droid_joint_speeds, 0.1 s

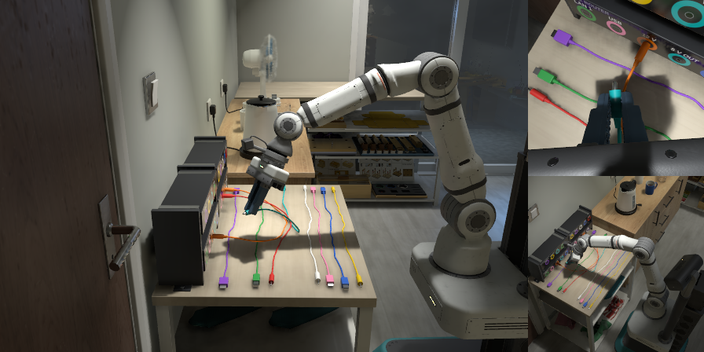R joints -3 15 99 21 40 -40, 649 82 125, 43 25 -87, 50 -86 0, 11. Torso joints 275. Base. Camera 637 1154 624, -2 -93 -36, -100 2 -1

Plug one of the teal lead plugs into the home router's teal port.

[0.06, 0.24, -0.07, -0.34, -0.31, 0.78, 1.00, 0.000, 0.000, 0.000, 0.00]
